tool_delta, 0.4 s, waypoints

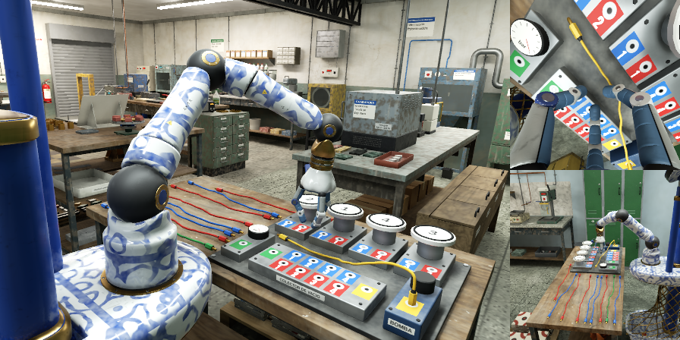R 164 385 914, -8 100 4, 93 9 -34, 28, tips 0 -22 147, 19 11 147, -19 11 146. Base. Camera 1363, 1 26 96, 100 -3 0

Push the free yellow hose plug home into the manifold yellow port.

R543449545502504544501t500500499i500500500m500500500 B500500500
